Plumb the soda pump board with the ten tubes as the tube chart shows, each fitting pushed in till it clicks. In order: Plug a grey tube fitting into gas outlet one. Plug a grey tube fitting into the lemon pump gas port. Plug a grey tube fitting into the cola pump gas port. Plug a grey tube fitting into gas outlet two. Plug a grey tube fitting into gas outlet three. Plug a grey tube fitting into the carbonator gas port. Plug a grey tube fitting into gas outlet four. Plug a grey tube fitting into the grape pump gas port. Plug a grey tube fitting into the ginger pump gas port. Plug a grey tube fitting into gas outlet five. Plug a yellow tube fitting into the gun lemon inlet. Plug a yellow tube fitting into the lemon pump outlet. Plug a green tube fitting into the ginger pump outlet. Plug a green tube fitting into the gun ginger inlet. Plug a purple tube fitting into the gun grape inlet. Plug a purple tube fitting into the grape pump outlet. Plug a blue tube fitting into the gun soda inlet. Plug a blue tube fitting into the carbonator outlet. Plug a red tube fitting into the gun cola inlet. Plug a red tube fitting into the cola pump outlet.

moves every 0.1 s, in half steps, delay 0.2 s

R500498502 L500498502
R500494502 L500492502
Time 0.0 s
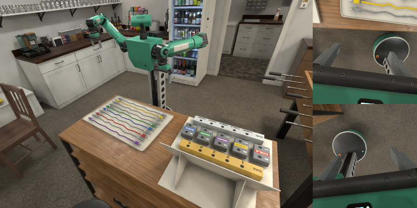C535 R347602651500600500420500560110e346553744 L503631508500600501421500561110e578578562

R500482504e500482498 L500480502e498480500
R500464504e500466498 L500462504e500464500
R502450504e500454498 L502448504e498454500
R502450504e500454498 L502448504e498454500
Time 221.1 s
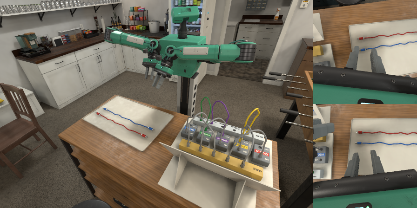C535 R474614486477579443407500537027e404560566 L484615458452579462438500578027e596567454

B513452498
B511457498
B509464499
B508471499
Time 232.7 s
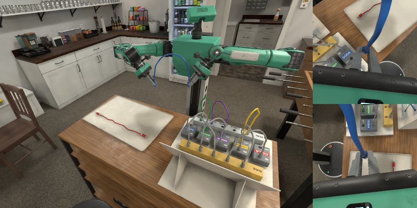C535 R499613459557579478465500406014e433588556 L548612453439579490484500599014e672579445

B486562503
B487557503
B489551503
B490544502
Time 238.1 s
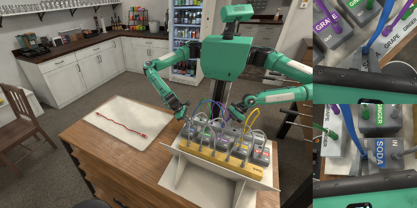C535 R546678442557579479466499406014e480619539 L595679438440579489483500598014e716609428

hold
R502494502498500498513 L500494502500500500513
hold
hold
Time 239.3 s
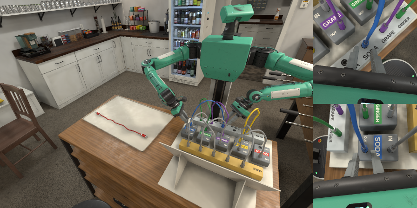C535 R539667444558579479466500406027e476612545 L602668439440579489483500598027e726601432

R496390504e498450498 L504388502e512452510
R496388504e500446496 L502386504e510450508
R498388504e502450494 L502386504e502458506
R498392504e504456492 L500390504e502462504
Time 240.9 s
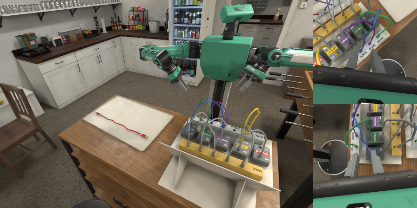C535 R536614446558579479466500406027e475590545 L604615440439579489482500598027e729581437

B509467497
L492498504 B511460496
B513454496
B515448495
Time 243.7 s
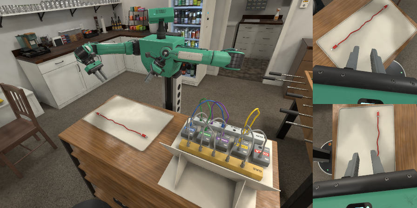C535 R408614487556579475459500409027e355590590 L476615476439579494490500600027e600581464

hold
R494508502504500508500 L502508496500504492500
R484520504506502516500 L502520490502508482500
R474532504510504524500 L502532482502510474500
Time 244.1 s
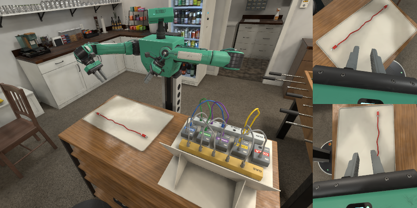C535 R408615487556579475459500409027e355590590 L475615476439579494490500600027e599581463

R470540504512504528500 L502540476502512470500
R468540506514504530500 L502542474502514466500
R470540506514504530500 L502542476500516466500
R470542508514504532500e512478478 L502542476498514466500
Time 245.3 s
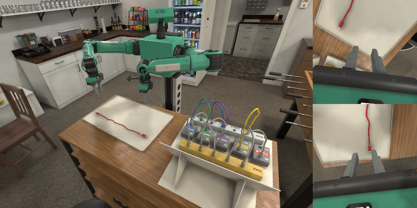C535 R390641490497600501452500412030e362582577 L475641459503600500520500598030e565577454

R476546510516504530500 L498544470490514468500
R476546510516502530500e524504458 L496546468488514468500
R476546512516502530500e526506456 L496548468488514468500
R478546512516504528500e526514456 L494546468488516468500
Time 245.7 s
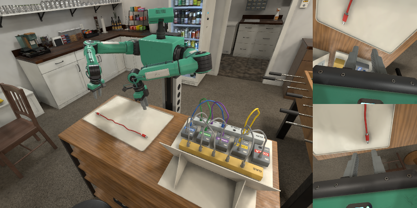C535 R384651492476596514450500414030e366582570 L474651452526596492531500595030e549579453

R478548512516504528500e528520454 L494548468488516470500
R478548510518504530500e532522452 L494548468486514470500
R480550510518504530500e534530450 L492550468484514470500
R482552512518504528500e534536452 L492552468484516470500
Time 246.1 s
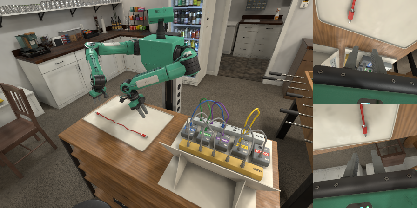C535 R379662494457587526448500415030e371585561 L473662444546586480541500591030e533583454

R484554512516502528500e536540452 L490552468484516470500
R486552510514502526500 L490548470484514474500
R488546510514502524500 L490546476486512478500
R492534508510502518500 L494536482488508484500
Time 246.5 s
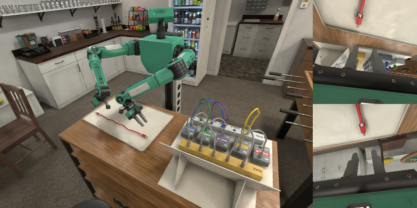C535 R375674496442572538446500416030e378592552 L470673437561571465550499586030e518590457

R496524504508500512500 L496524488492506490500
R498512504504500506500 L498512496496504494500
hold
hold
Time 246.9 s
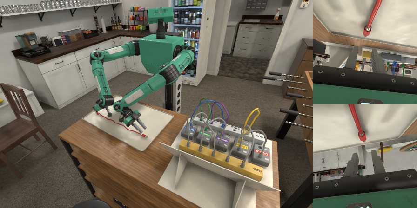C535 R373681497434562544445500417030e381598548 L469680433566562457555500583030e511595460

hold
R502508500 L500508500500500502500
R500518500500500500497 L500520500500502502497e492512504
R500528502 L500530502e488518506
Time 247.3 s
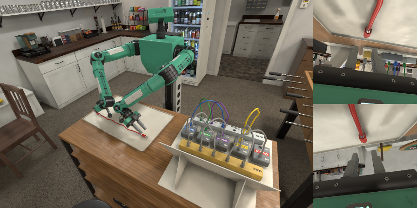C535 R373681497434561544445500417030e382598547 L469681433566561456555500583030e511596460

R500534502e510522494 L500534502
R500532502 L500530502
R502524502 L502524502
R502516502 L502518504
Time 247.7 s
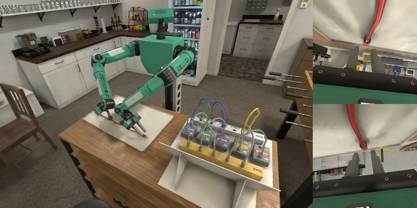C535 R373688497434561544444500417027e383603546 L468688433565562456556500583027e509600461

R500506502 L500508502
R500502502
L502500502
R502500502498500498473 L502500502500500500473
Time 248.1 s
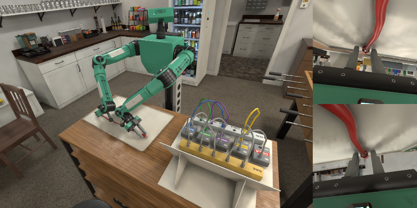C535 R373691497434561544444500417027e383604546 L468691433565562456556500583027e508602461

hold
R500500502500500500500
hold
hold
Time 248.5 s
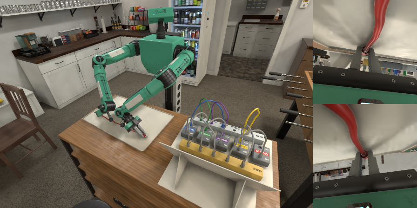C535 R373691497435562544444500417014e383604546 L468691433565562456556500583014e508602461

hold
R506478504496506494500 L496474500502502506500
R512452508492512488500 L490450500506502512500
R516432514486518484500 L486430502512502518500
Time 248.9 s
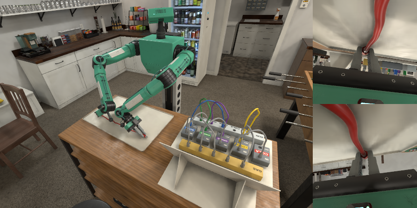C535 R373691497435562544444500417014e383604547 L468691433565562456556500583014e509601461

R520428518484522482500e466458534 L486428504514502520500
R522430518482524480500e468460534 L484430502514502522500
R522436516482524480500e466466542 L482436502516502522500
R522442516482524480500e466470546 L482440502516504524500
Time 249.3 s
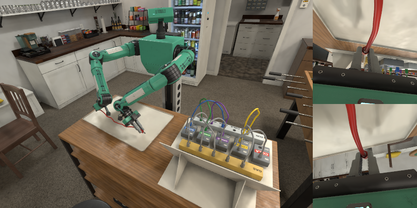C535 R376677499449573545433499425014e375594555 L465677433555573460558501582014e518590457

R520444518480526480500 L482444504516504524500
R522446518480526482500 L482446506516502522500
R522448518478524484500 L482446508516502522500e526480496
R522450514478524484500 L482448508516504522500e528482496
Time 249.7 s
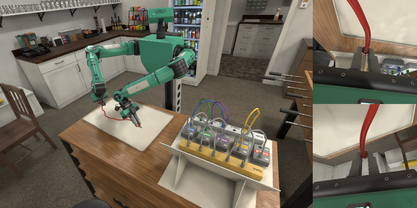C535 R381665502468586541421500439014e367588565 L461665433541586469560501580014e527584455

R524452514478524484500 L482450510516504522500e528488496
R526452510476524486500 L480452512516502522500e524494496
R526454508476524488500 L478454514516502522500e520494498
R528454506476524490500 L476456514516504522500
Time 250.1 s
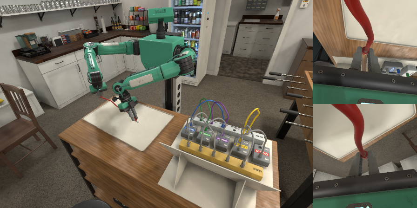C535 R386655505484594530411500454014e362584577 L457654435526594479561500579014e534580454

R528456506476524490500 L474456516516504522500
R528456504474524490500 L476456518516504522500
R530458502474524492500e488488536 L476456520518502522500
R530458498474524494500e490486534 L474458522518504522500
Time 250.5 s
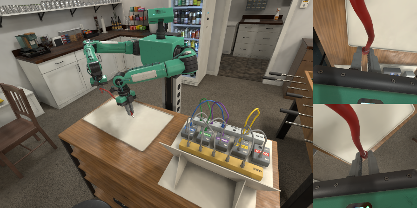C535 R391645506495599514405500470014e358582586 L451645438511599490563501578014e539579454

R530458496474524494500e492488530 L474458524516504522500
R530458496472524494500 L476460524516502522500
R528458494472524496500 L476460526518502520500
R528460494472524498500 L476460528518504520500
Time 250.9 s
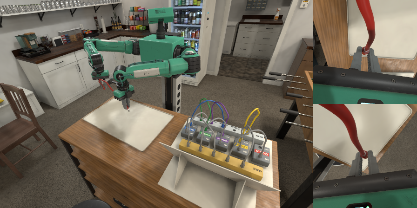C535 R397637505501600494401500488014e356579594 L446636443495600503565501576014e542579453

R528460492472524500500 L474460528518504522500
R528460490472524502500 L476460530518504522500e504508498
R528460490474524502500 L476460530518502520500
R528460490474524502500 L476460532518502522500
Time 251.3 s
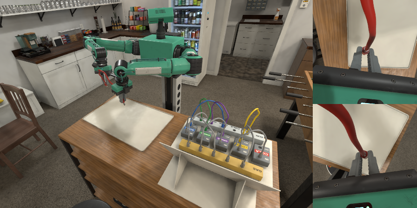C535 R403628504499597474400500506014e355577598 L440628448481597517567500575014e544581453

R526460488472524504500 L476462534518504522500
R526462486474524506500e510474488 L478462534518504520500
R524462484474524508500 L480462534518504520500
R522464486476522508500 L482466532516502518500
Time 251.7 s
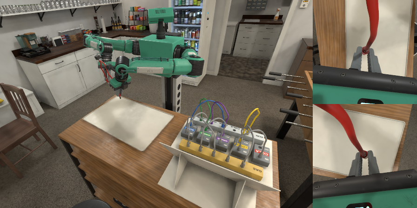C535 R408620501490590457403501524014e357572598 L435620455467590530568501573014e545584452

R520468488480518508500 L486470530514502516500
R514476492484514506500 L488476524512502512500
R510484494490510504500 L492484518508502510500
R504490498494504502500 L496490510
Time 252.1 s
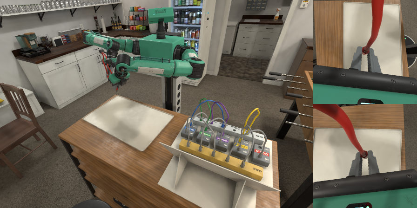C535 R412613498478581445407500538014e359568594 L431613461458581540569500572014e545587452

R502496500
hold
hold
hold
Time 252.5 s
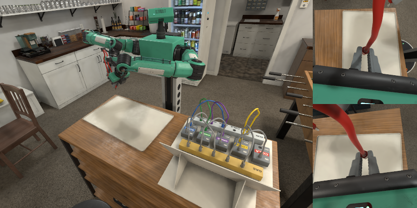C535 R413612497475578443409501541014e360567593 L430612463455579543570501572014e546587451

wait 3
B499504500
B498509500
B496515501
R508496500 B495520501
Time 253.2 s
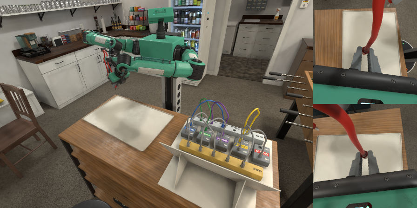C535 R413612497476578443409501540014e361567592 L431612462456579543570501572014e547587451

B494526501
B492532502
B491537502
B490542502
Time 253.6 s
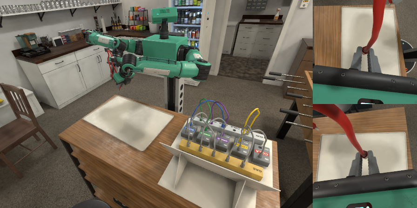C535 R423612493476578443408501540014e372567588 L440612459455579542570501572014e558587447

B489547503
B487551503
B486555503
B485558503
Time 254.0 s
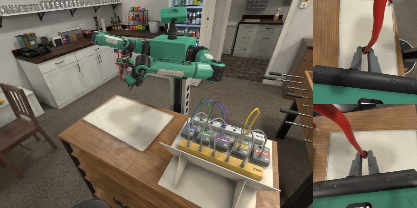C535 R442612486476578443408501539014e390567580 L459612452455579542569501572014e578587441

B485562503
B484565504
B484568504
B483570504
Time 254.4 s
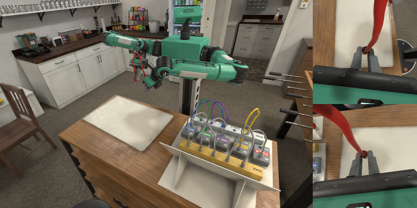C535 R467612476477578442408501539014e416567570 L485612442455579542568501573014e605587432

B482572504
B482573504
B482573504
B482573504
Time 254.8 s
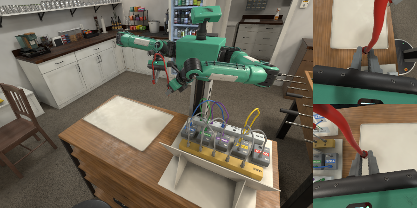C535 R498612465477578442407501537014e445567558 L516612431454579541568501574014e636587422

B481574504
B482573504
B482571504
R500498502500502500500 B483570504
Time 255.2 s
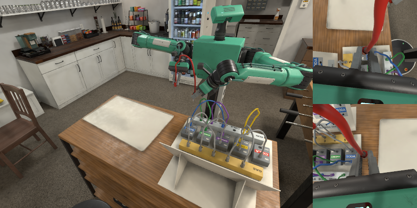C535 R530612454478578442407501536014e476567546 L548612420454579541567501575014e668587413

B483569503
R500498502500500500500 B484566503
B485563503
R500498504 B485560504
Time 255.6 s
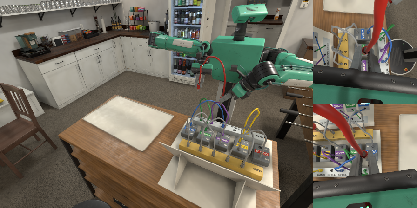C535 R560612443478579442407501536014e505567535 L579612410453579540566501575014e698587404

B486556503
B487551503
B488548503
B489543502
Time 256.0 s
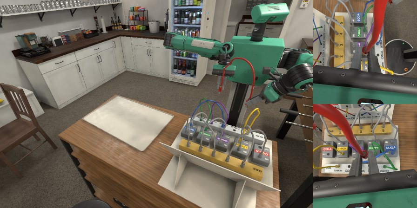C535 R586612435479579442406500535014e529567526 L605612402453579540565501576014e723587398

B491538502
B492533502
B493528502
B495522501
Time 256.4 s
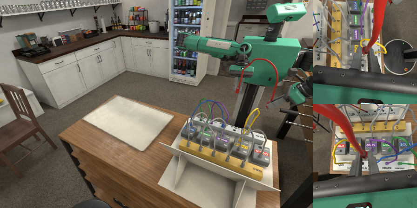C535 R604612429479578442406500534014e546567521 L624612396452579539565501576014e741587393

B496517501
B497511500
hold
hold
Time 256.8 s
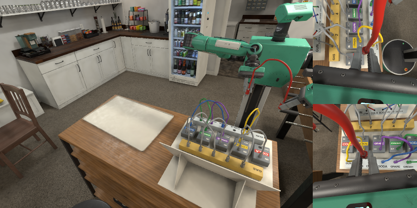C535 R613612426479579442406500534014e553567518 L633612393452579539564501577014e749587391

hold
hold
hold
hold
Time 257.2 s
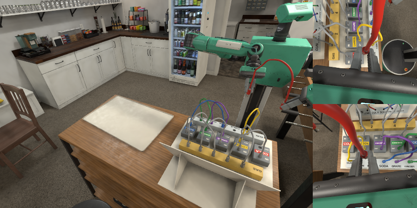C535 R613612426479579442406501534014e553567518 L633612394452579539564501576014e749587391

hold
hold
hold
hold
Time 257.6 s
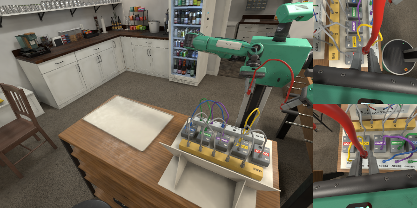C535 R614612426479579442406501534014e553567518 L633612393452579539564501577014e749587391

hold
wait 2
R500522502 L500522504
R498548504 L498548504
R498572502 L496574502
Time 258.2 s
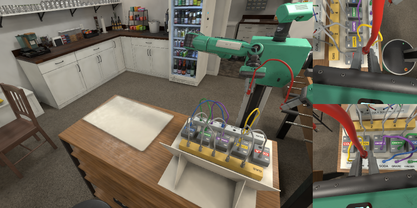C535 R613612426479578442406501534014e553568518 L633612393452579539564501577014e749588391

R498586502e492542486 L496586502e498540500
R498594504e496544484 L498594504e500540500
R500592506 L500594504500498500500e500542498
R502592504 L500594504
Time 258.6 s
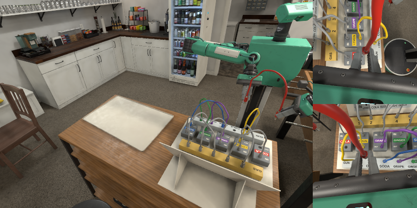C535 R613629426479579442406501534014e551576516 L632628394452579540564501576014e750596390

R500592502500498502500 L500592504
R500594502 L500594502
R500592504e500552484 L500594502e490544502
R500582504e502544486 L500584502
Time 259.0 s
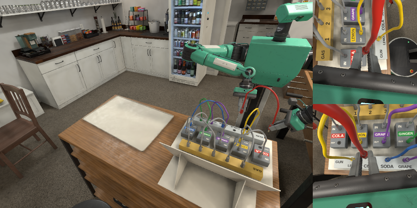C535 R612649427479579442406500533014e550588512 L632649394452578539564500577014e750607390

R500570504 L502570502498500498500
R502554504 L502552502
R502536502 L502536502
R502518502 L502520502
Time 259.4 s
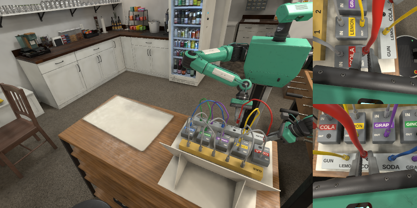C535 R612666427479579442406500534014e551597510 L631666394453579539564500577014e749613391

hold
hold
hold
R500498502
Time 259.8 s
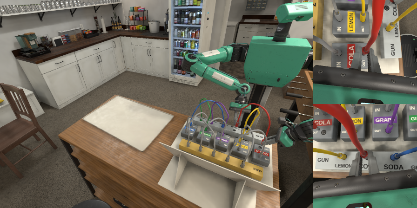C535 R613670427479578442406500533014e551599510 L631670394453579539564500577014e749615391

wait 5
R498506502 L500506504
R496514502 L498512506
R496518502 L498516506
R498516500500500500500 L500516504
